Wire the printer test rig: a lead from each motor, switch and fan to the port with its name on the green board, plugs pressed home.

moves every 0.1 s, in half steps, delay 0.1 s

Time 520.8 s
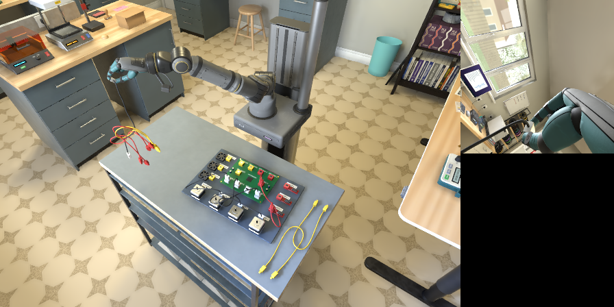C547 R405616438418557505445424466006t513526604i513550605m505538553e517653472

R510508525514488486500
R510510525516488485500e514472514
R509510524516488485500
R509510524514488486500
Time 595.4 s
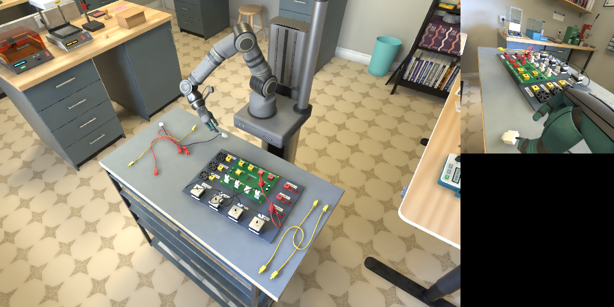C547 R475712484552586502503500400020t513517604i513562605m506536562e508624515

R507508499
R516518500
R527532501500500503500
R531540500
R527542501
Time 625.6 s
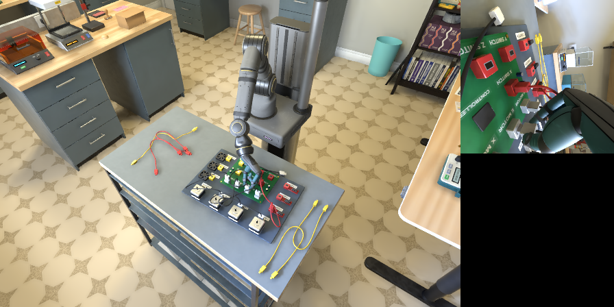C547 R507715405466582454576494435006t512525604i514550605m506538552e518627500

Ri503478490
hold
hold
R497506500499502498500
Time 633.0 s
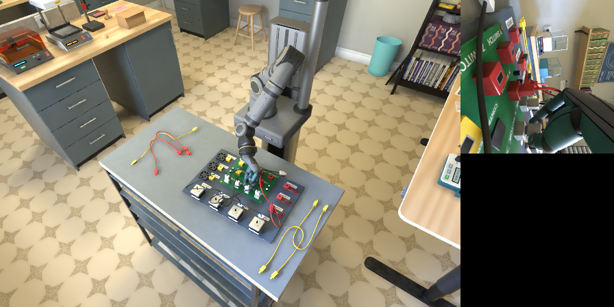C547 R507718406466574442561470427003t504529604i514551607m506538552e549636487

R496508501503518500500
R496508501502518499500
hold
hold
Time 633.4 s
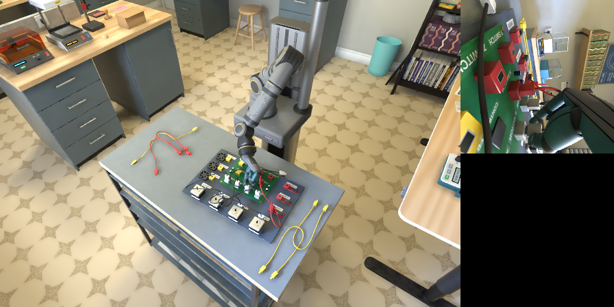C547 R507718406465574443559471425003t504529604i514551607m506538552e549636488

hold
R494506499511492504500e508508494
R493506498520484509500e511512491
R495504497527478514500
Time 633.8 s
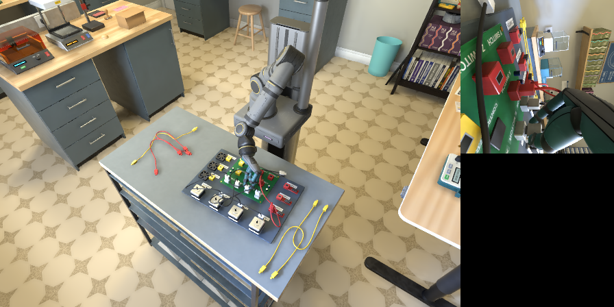C547 R507718406465576445562475426003t504529604i514551607m506538552e550636488

R493504495528476516500
R493504495527476514500
R493504495526476513500
R493504498520484509500
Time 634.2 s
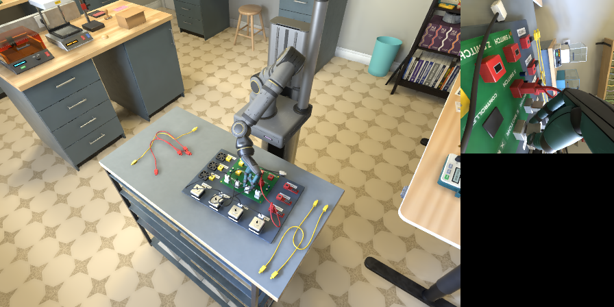C547 R507717405466580451573490432003t506529604i514551607m506538552e550637487

hold
R494506499
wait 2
Rt507521492i504473489
R494506499t507519493i504475490
Rt507518494i504476491
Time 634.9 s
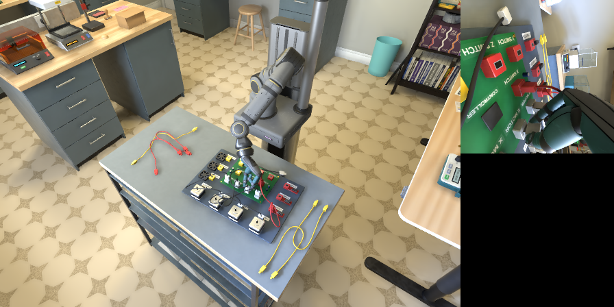C547 R507717405466582455577497436004t507529604i513552607m506538552e550637487

R494504499i504476491
R494502499t507517494i504477491
R494500499i504477492
R494498499t506516495i504478492
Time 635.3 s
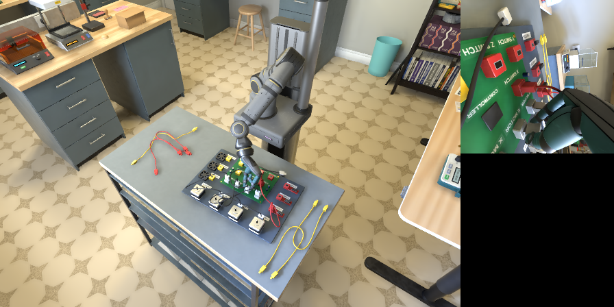C547 R507717405466582455577497436004t508528604i513552607m506538552e549637487

R496494501
R496490501
R494486499
R496482498
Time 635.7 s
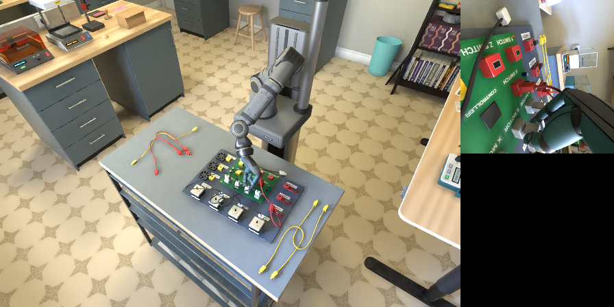C547 R507717405466583455577497436005t510527605i513552607m506538552e549637487

R497482500
R497484500
R498494501
hold
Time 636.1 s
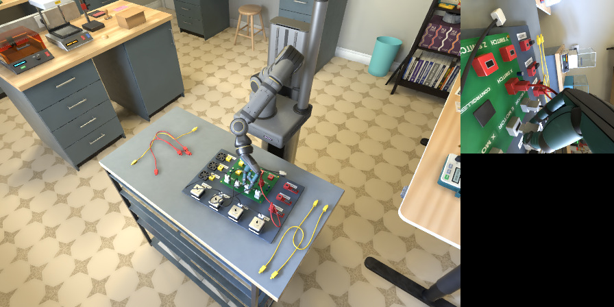C547 R506714405466583455577497436005t511527605i513551607m506538552e549636488

hold
hold
R501502502493502503500
R503506503486504509500
R504510505485504510500
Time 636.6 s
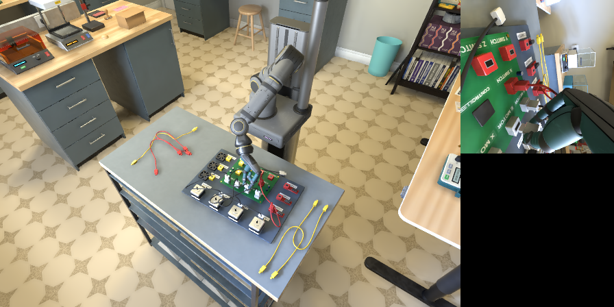C547 R506714405464581454576497435005t511527605i513551607m506538552e549635488

R504510505489504509500
R500510503494502505500
hold
R498504501
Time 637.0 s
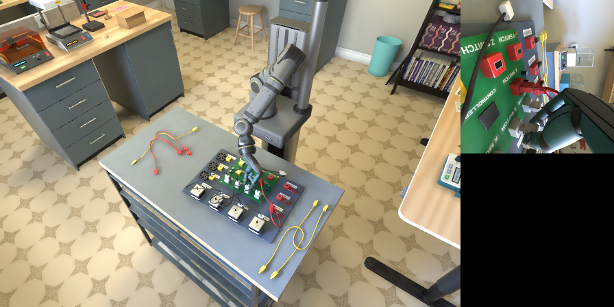C547 R507716405459576449575496434005t510527605i513551607m506538552e551635490

hold
hold
hold
R497502500t504516495i503480493
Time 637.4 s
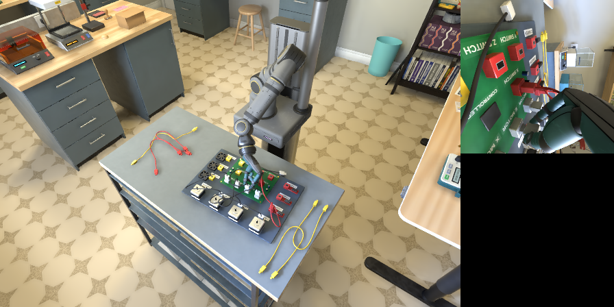C547 R507716405459576449575496434005t510527605i513551607m506538552e551635490

R497502500502500499500t504515496i503482494
R496502498510500490500t504514496i503483494
R497500497520500481500t504513497i503484495
R495498497528498474500t504512497i502485495e481510480
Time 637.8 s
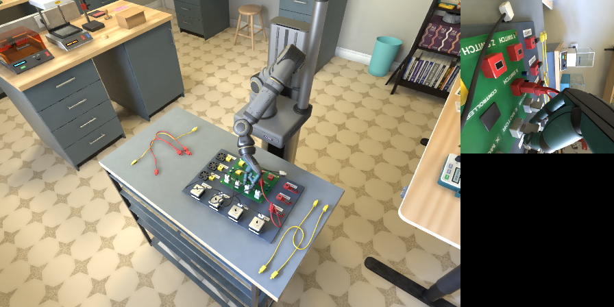C547 R507716405463580453575496434006t510526605i514551607m506538552e550635489

R495498497530498473500
R492498496530498473500i501486496
R493498495531498472500t504512497m500500501
R492498496533498474500
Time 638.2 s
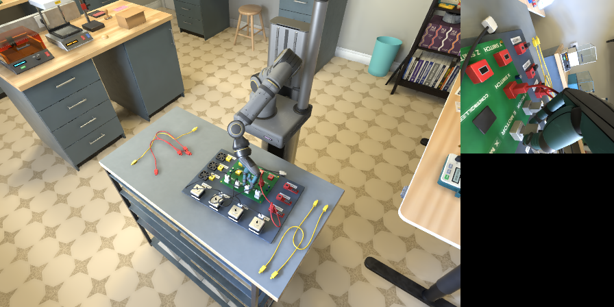C547 R507716405477592468575495434006t510526605i513551607m506538552e546638484

R495500497531498475500i502486496
R494500499522500482500
hold
Ri502487496
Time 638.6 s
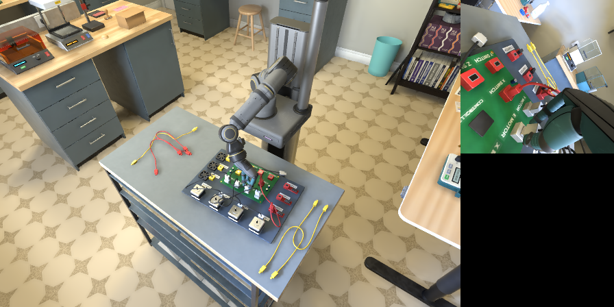C547 R506716405489598482575496434006t510526605i513551607m506538553e542642479

hold
hold
Rt504518495i504480493m499500501
Rt505526490i505472487
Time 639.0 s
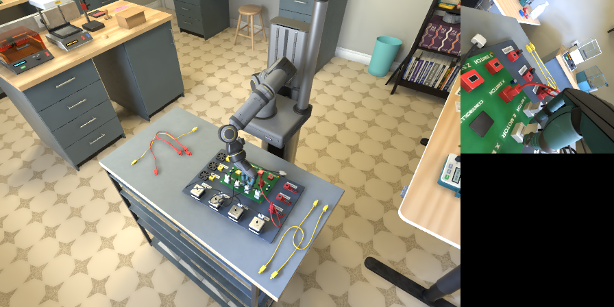C547 R506716405489598482575496434006t510526605i513551607m506538553e542642479

R500502503t506531487i505468483
Rt507530487i499469484
Rt509530487i502469483m500500499
R497504503i505469484
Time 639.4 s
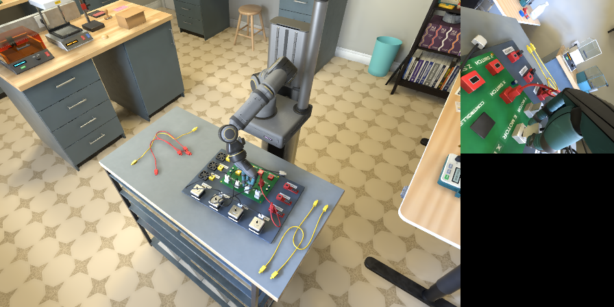C547 R507716405489598482575496434003t505527604i514549607m505538554e542642480

hold
R498506501
R497506500
R497508500
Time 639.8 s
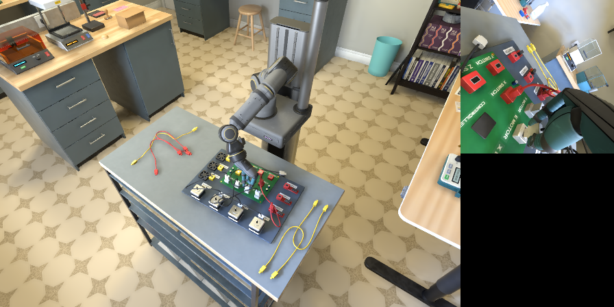C547 R507716405489598482575496434003t503528604i514549607m505538553e542642480

hold
hold
hold
Rt512525491i504473487
R497504500t512522493i504476490
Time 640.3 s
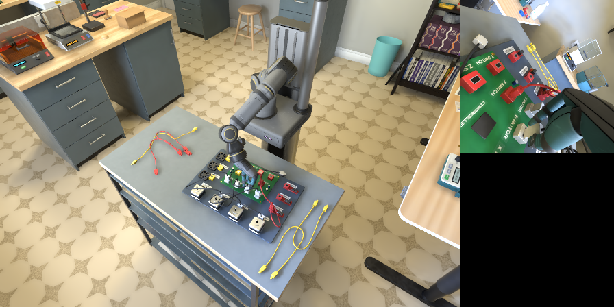C547 R507716405489598481575496434003t503528604i514549607m505538553e542642480

R496502498t512519494i503479491
Rt511518495i502480492
R496500498t510517495i503481493
R497498500t508517496i501483494
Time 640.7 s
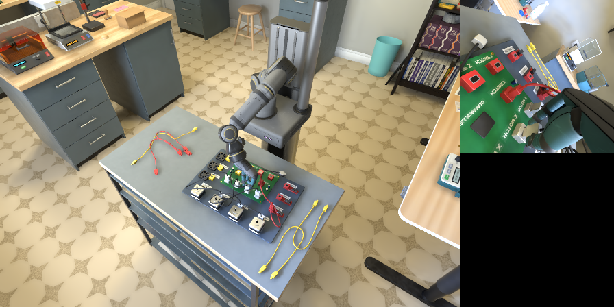C547 R506716405489598482575496434004t507527605i519548607m505538553e542642479

R498498501t507516496
R498496501t507515496i496485494
R498492501t507515496
R498490501
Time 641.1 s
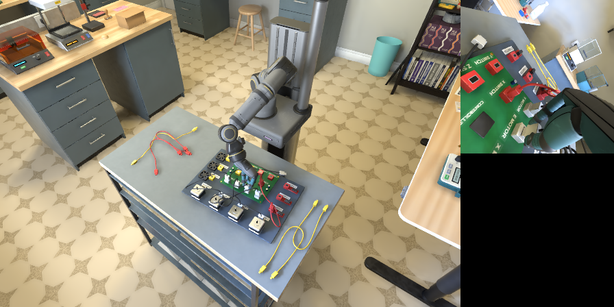C547 R507715405489598482575496434006t508526605i513550607m505538553e542642480

hold
hold
hold
R497488500t504516496i503484495
